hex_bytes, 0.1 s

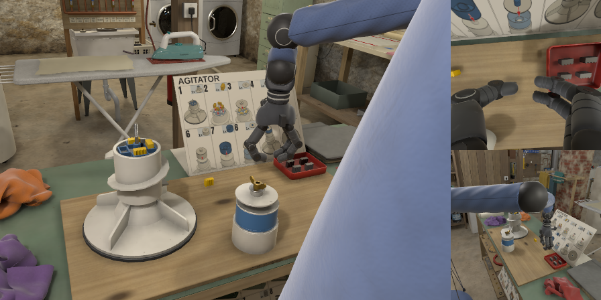R 157 502 963, 0 100 1, 96 -1 29, 26, tips 0 -25 159, 15 24 160, -15 23 160. Camera 576, 2 44 90, 100 -5 0

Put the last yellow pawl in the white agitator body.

7F26A77FF8008007FED47800800800800800800800800800
